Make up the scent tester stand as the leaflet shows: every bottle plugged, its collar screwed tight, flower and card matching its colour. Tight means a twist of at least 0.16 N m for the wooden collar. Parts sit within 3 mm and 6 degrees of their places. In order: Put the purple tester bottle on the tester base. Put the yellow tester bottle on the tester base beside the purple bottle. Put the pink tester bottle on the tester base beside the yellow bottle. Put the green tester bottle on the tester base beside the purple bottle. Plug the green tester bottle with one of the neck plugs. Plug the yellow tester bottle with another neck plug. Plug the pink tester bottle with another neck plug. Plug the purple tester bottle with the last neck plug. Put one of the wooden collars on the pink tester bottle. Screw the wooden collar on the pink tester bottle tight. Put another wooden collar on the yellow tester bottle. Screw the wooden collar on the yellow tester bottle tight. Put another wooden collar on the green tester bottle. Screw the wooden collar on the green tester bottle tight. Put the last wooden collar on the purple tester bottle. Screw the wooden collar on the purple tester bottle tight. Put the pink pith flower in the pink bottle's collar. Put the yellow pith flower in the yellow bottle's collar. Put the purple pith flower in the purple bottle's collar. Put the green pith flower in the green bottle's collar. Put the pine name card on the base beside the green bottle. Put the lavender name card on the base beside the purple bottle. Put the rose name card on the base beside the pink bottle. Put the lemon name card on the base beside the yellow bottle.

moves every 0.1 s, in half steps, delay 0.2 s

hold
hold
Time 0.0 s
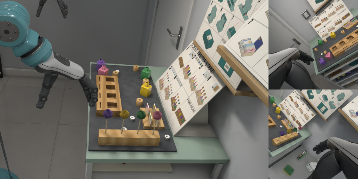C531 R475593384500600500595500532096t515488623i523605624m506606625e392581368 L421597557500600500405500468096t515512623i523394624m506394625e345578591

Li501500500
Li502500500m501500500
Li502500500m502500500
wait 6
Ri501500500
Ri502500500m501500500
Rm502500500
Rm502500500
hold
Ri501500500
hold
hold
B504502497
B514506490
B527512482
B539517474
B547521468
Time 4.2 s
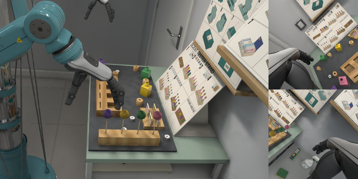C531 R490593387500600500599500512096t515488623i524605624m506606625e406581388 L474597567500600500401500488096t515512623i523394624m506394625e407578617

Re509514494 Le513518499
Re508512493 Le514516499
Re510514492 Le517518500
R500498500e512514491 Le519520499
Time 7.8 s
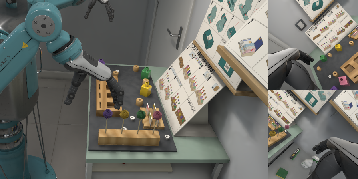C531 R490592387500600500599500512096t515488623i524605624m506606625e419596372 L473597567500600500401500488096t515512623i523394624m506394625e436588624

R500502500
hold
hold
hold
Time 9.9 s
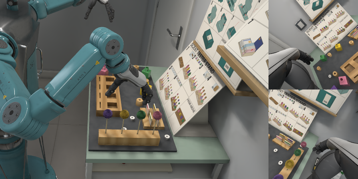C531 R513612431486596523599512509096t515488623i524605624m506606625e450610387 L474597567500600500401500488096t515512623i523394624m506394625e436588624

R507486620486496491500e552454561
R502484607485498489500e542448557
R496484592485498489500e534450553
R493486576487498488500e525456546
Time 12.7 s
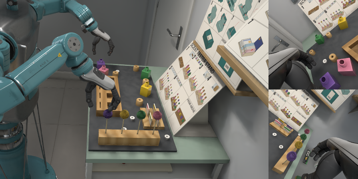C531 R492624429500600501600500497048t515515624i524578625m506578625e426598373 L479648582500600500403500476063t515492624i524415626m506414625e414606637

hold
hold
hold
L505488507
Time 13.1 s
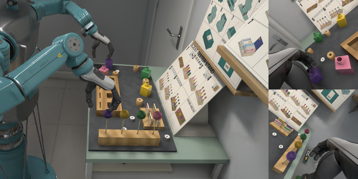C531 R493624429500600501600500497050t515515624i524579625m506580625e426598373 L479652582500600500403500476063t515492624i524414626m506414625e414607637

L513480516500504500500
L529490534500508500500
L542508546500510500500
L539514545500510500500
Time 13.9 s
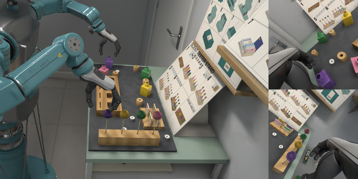C531 R493624429500600501600500497050t515515624i524579625m506580625e426598373 L488651592500600500401500484063t515492624i524414626m506414625e410606638

hold
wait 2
L500514500t500495500i500504500m500505500
L500528500
L499540498t500495500i500504500m500505500
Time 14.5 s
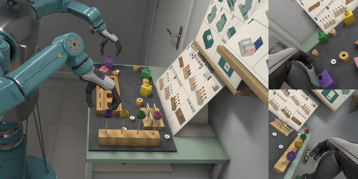C531 R493624429500600501600500497050t515515624i524579625m506580625e426598373 L489652593500600500401500484063t515492624i524414626m506414625e410606638

L500544500t500496500i500505500m500505500
L498540501t500496500i500505500m500505500
L498532501t500496500i500505500m500505500
L500518500t500496500i500505500m500505500
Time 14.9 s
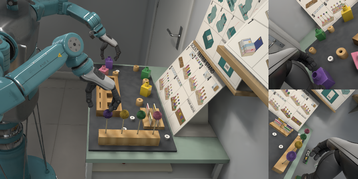C531 R493624429500600501600500497050t515515624i524579625m506580625e426598373 L489659593500600500401500484053t516487624i524419626m506420625e410608638

Lt499496500i500506500m500505500
Lt499496500i500506500m500505500
Lt500496500i500506500m500505500
Lt500499500i500501500m500501500
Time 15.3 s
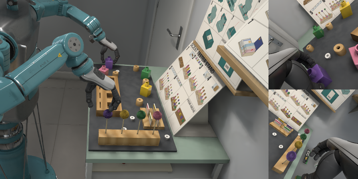C531 R493624429500600501600500497050t515515624i524579625m506580625e426598373 L489664593500600500401500484041t515482624i524426626m506426625e410610638

Lt501487498i499506499m500505498
Lt502474494i498512497m500511496
L500496500t503466489i498517495m500516494
L500478500
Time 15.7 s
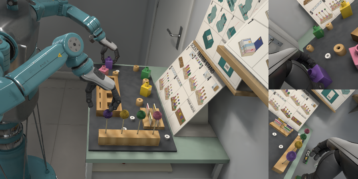C531 R493624429500600501600500497050t515515624i524579625m506580625e426598373 L489664593500600500401500484038t515481625i524428626m506428626e410610638

L500454496t503466489i498519495m499518494
L503428480
L506412461
L510426434e563482479
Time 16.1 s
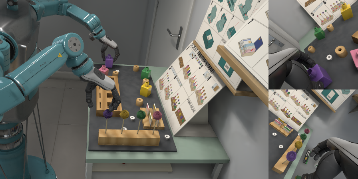C531 R493624429500600501600500497050t515515624i524579625m506580625e426598373 L489659593500600500401500484035t515479624i524429626m507429625e410609638

L513452409501502502500e587490465
L514476393e597500453
L514492389500502500500e597506442
L513500387e596506432
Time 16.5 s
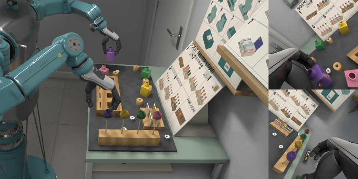C531 R493624429500600500600500497050t515515624i524579625m506580625e426598373 L491644579500600500401500484035t515479625i523429626m506429625e422606633

L515502386500502500500e591506425
L516502388500502500500e583504417
L516500388e576502410
L513500387499502498500e568500406
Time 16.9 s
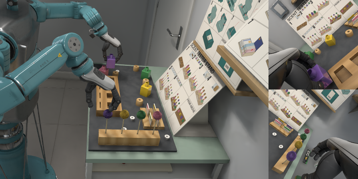C531 R493624429500600500600500497050t515515624i524579625m506580625e426598373 L494644555499600500401499485035t515479625i523429626m506429625e443607619

L513502387e560500401
L514502389500502500500e550500398
L515504391500502500500e539498398
L513516407e526504414
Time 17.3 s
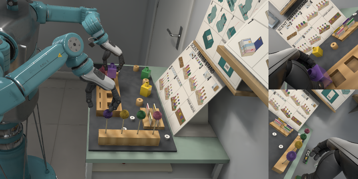C531 R493624429500600500600500497050t515515624i524579625m506580625e426598373 L497644531500600500401500487035t515479625i523429626m506429625e457607599

L510530427499502498500
L505542457
L502542484
L499526498
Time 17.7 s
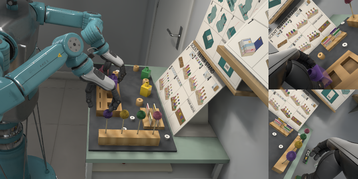C531 R493624429500600500600500497050t515515624i524579625m506580625e426598373 L499648511499600501401500488035t515479625i523429626m506429625e464608579

L500508500
L500500500
hold
hold
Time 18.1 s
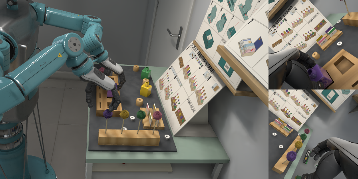C531 R493624429500600501600500497050t515515624i524579625m506580625e426598373 L499653508500600500401500488035t515479625i523429626m506429625e463612578

L501504502
L501508502
L501510502
L501512502
L500520500
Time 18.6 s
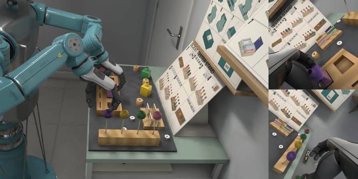C531 R493624429500600501600500497050t515515624i524579625m506580625e426598373 L499655509500600500401500488035t515479625i523429626m506429625e463612578

L500524500
L500522500
L500516500
L500510500
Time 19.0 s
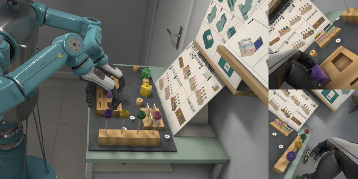C531 R493624429500600501600500497050t515515624i524579625m506580625e426598373 L499659509500600500401500488035t515479625i523429626m506429625e463614578

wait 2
L500502500t503473492i499514496m499513495
Lt501491498i500505499m500505499
Lt500501500i500499500m500499500
Lt500501500
Lt500501500i500498500m500498500
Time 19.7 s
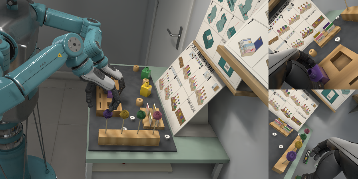C531 R493624429500600501600500497050t515515624i524579625m506580625e426598373 L500661509500600500401500488036t515480625i524429626m506429626e463616578

Lt500501500i500498500m500498500
Lt500505500i500494500m500494500
Lt500509500i500490500m500490500
Lt500510500i500489500m500489500
L500500500
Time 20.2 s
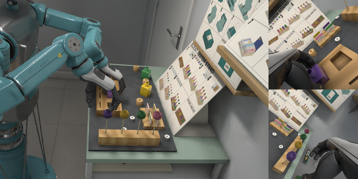C531 R493624429500600501600500497050t515515624i524579625m506580625e426598373 L499661509500600500401500488046t515484625i524424626m506424626e463616578

hold
Lt500501500
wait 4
L500496500
L500480500
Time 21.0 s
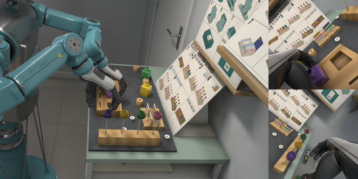C531 R493624429500600501600500497050t515515624i524579625m506580625e426598373 L499661509500600500401500488064t515493625i524415626m506414626e462616578

L503458501498502501500e505472502
L512440508498506501500
L526432518500512500500
L548454528500522500500
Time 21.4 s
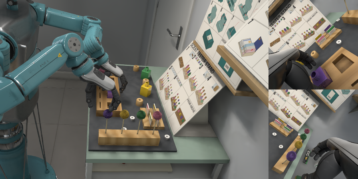C531 R493624429500600501600500497050t515515624i524579625m506580625e426598373 L500655509500600500401500489064t515493625i524415626m506414626e463613579

L567480540500530500500
L577500549500536500500
L580510550500538500500
L580514550500538500500
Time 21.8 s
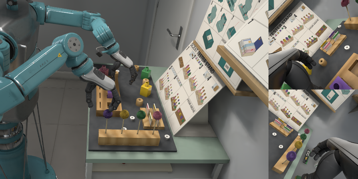C531 R493624429500600501600500497050t515515624i524579625m506580625e426598373 L511647516500600500400500507064t515493625i524415626m506414626e462608585

L580514550499538498500e494500517
L577516549499536498500
L574514546499534498500
L557512535499528498500
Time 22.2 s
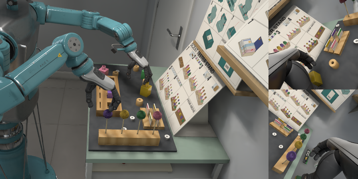C531 R493624429500600501600500497050t515515624i524579625m506580625e426598373 L529650526499600500406499535064t515493625i524415626m506414626e460608591

L539506523499520498500
L520504512
L506502504
hold
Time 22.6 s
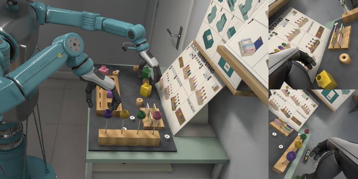C531 R493624429500600500600500497050t515515624i524579625m506580625e426598373 L540652533500600500414500551064t515493625i524415626m506414626e461609588

L500500500
L500502500t501498500i500501500m500503500
L500514500t501496500i500503500m500505500
L500528500m500505500
L500540500t500496500i500504500m500505500
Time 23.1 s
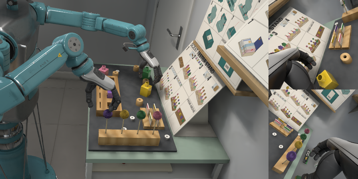C531 R493624429500600501600500497050t515515624i524579625m506580625e426598373 L540652533500600500414500551062t515492625i524415626m506416626e461609588

L500544500t500496500i500504500m500506500
L500540500t500496500i500504500m500506500
L500530500t500496500i500505500m500506500
L498518501t500496500i500505500m500506500
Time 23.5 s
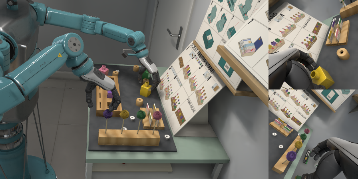C531 R493624429500600501600500497050t515515624i524579625m506580625e426598373 L540661533500600500414500551051t515487625i524420626m506423626e461613587

Lt500496500i500506500m500506500
Lt500496500i500506500m500500499
Lt500495500i500506500
Lt499500500i500507500
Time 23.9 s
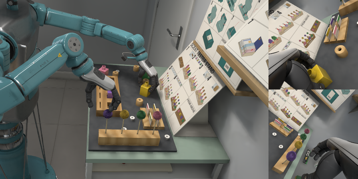C531 R493624429500600501600500497050t515515624i524579625m506580625e426598373 L540664533500600500414500551041t515483625i524426626m506429626e460616587

Lt500493499i500505499m500505499
Lt501480495i499510497m500511497
L501498502t503468490i498515495m500516495
L498480501500498500500t504466489i498517495m499516495
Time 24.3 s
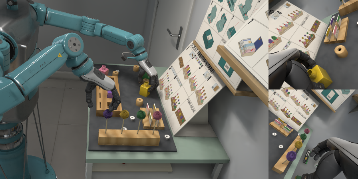C531 R493624429500600501600500497050t515515624i524579625m506580625e426598373 L540664533500600500414500551038t515481625i524429626m506429625e460616587

L493464498500496500500t504466489i498518495m499517495
L470462495500486500500m499517494e496476527
L447470491500476500500
L426476488500468500500
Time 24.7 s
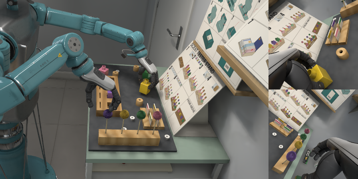C531 R493624429500600501600500497050t515515624i524579625m506580625e426598373 L538659533500600500413500549035t515480624i524430625m506430625e460614588

L417478486500464500500
L412478485501462502500
L412478485501462502500
L412480485501462502500
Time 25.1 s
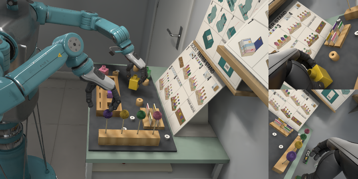C531 R493624429500600501600500497050t515515624i524579625m506580625e426598373 L522654531501600500404501526035t516480624i525430625m506430625e458611597

L415480486501462502500e506490493
L424486487501466502500e508492488
L440494489501474502500e509498484
L463514493501484502500e504508488
